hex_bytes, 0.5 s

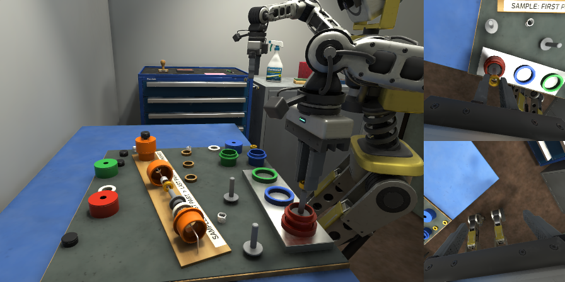R 170 125 1098, 0 100 0, 31 0 95, 110. L 169 222 414, 0 100 0, -22 0 98, 20. Base. Camera 1170, 1 35 94, 100 -3 0

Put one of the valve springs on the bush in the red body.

8008008008008008000008037F5860800800800DE0800800800
